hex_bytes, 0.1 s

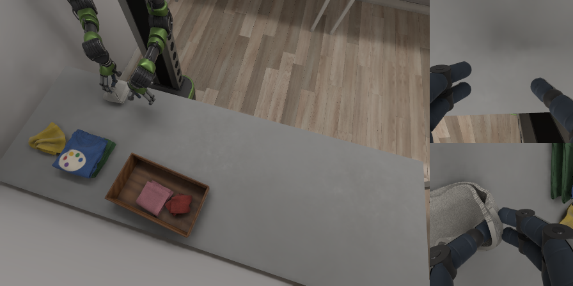R -571 936 648, -23 82 -53, -32 -58 -75, 2, tips 0 -13 147, 12 5 147, -12 6 147. L -381 959 605, 0 100 0, -91 0 42, 60, tips 0 39 146, 12 -38 147, -12 -38 147. Base. Camera 1835, 1 94 34, 100 -1 0

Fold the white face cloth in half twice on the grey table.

80380D81281B7FF804FFF80080080080080080080080080080080080080080080085F800800800800800800800800800800800800
